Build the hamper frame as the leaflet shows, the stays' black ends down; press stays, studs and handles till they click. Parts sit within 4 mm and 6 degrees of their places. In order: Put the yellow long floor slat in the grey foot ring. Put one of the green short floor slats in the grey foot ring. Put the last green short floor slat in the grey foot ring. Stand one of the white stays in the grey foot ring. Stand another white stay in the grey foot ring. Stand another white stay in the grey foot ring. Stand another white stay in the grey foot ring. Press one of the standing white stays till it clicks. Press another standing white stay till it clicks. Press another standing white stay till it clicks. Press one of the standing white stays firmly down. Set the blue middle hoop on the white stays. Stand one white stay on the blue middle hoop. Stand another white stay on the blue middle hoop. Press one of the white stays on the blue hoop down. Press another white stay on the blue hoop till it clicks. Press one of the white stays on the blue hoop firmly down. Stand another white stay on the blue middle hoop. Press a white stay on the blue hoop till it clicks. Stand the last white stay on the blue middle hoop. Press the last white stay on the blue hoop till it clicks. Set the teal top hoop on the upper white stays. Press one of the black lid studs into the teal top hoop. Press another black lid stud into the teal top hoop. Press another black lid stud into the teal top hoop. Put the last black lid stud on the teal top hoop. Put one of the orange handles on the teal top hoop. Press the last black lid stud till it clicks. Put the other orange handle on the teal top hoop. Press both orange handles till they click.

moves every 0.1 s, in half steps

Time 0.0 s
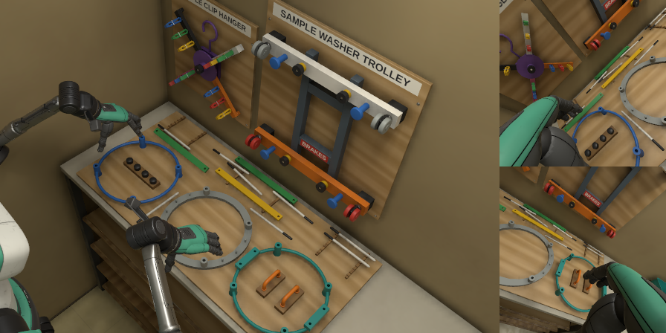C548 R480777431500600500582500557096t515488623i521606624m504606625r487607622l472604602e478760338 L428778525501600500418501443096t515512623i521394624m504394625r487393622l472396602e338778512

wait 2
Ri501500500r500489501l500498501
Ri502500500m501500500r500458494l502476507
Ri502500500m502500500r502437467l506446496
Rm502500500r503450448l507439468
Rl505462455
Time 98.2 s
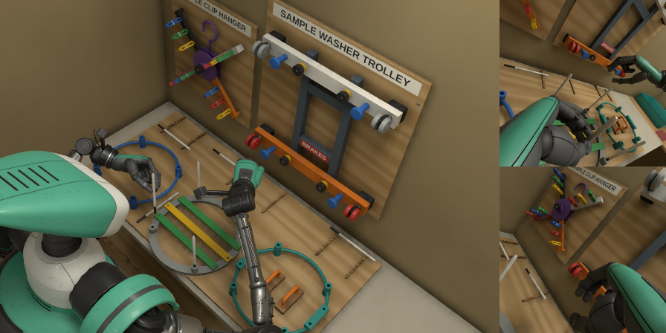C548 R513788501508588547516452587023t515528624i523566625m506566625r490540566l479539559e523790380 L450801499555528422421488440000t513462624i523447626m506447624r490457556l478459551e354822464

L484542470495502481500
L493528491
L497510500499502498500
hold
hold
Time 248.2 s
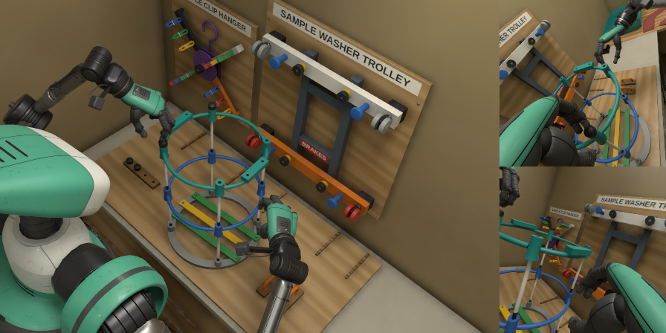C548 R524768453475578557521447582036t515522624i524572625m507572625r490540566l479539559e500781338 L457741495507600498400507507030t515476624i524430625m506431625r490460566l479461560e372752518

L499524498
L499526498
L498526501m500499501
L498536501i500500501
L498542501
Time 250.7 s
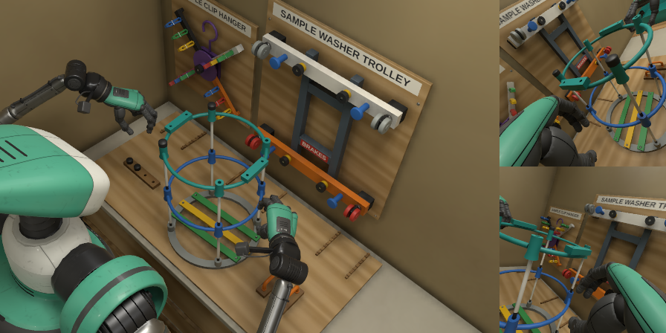C548 R524768453475578557521446582036t515522624i524572625m507572625r490540566l479539559e499781338 L443764522520598497403519484035t515478624i524428625m507428625r490460566l479461560e339761504

L478606553500478503500
L477608551498476504500
L478608550498474504500
L481606548498472504500
L480606546499470506500
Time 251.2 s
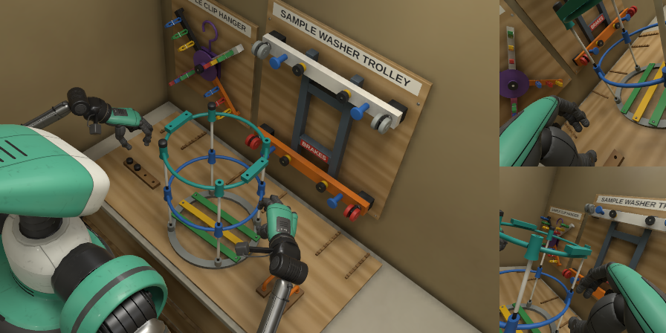C548 R524768453475578557521447582036t515522624i524572625m507572625r490540566l479539559e499781338 L437793536517599499409515461035t515478624i524428625m507428625r490460566l479461560e334772492

L480608546501468507500
L480608549501464507500
L481606550502460509500
L480602552501456512500
L480596549501456512500
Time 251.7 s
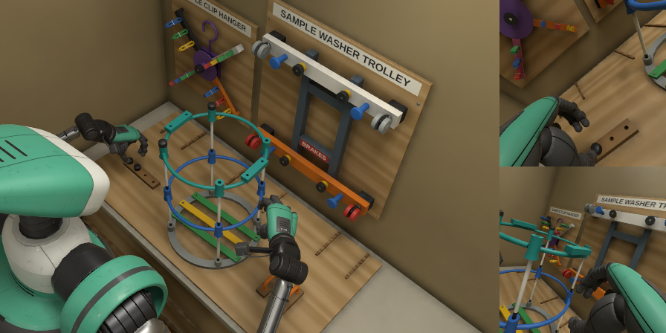C548 R524768453475578557521447582036t515522624i524572625m507572625r490540566l479539559e499781338 L430822549508600504427508432035t515478624i524428625m507428625r490460566l479461560e337780485

L486578534503468508500
L494556518502482503500
L499530506
L501508502501498502500
hold
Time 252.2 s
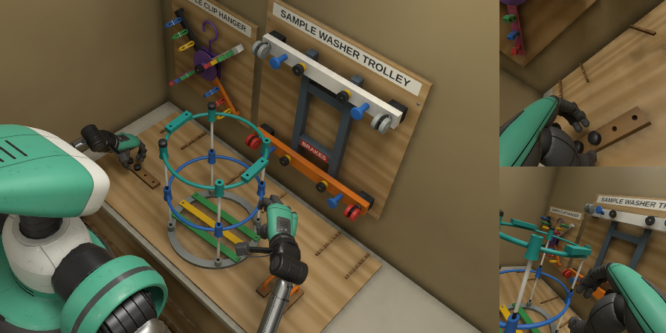C548 R524768453475578557521447582036t515522624i524572625m507572625r490540566l479539559e499781338 L429832553504600506436507424035t515478624i524428625m507428625r490460566l479461560e341786483

hold
L507512502500500497500
L511522504
L508526504
L505522503
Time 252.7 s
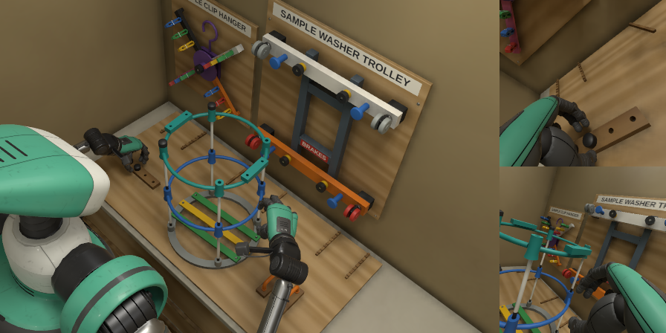C548 R524769453475578557521447582036t515522624i524572625m507572625r490540566l479539559e499781338 L430837554505600506436508424035t515478624i524428625m507428625r490460566l479461560e343787482

L501514502
L500504500
hold
hold
Lt500498500i500503500m500503500
Lt500492500i500508500m500509500
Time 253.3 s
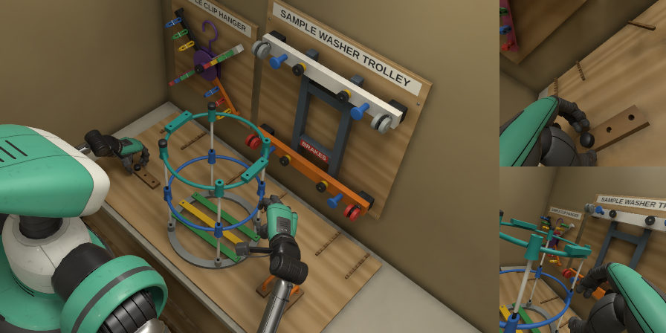C548 R524769453475578557521447582036t515522624i524572625m507572625r490540566l479539559e499781338 L431838554505600506436508424032t515477624i524430625m507429625r490460566l479461560e344788482

Lt500489500i500512500m500512500
Lt500489500i500511500m500511500
Lt500497500i500506500m500506500
Lt501497499i499501499m500503498
Lt501489496i499504498m499506496r500499498l500499498
